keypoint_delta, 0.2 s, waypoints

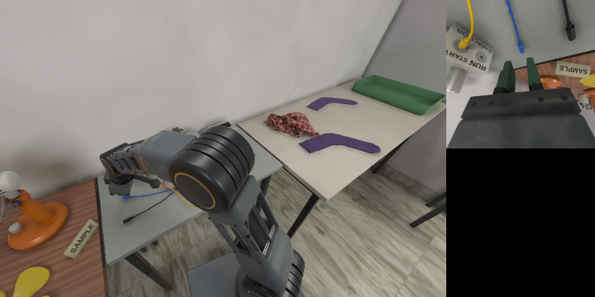R -345 510 344, -36 92 13, 9 18 -98, 24. Base. Camera 589, 0 68 73, 100 0 0

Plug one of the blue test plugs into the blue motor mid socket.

R473514519533516482535508482 B500500500
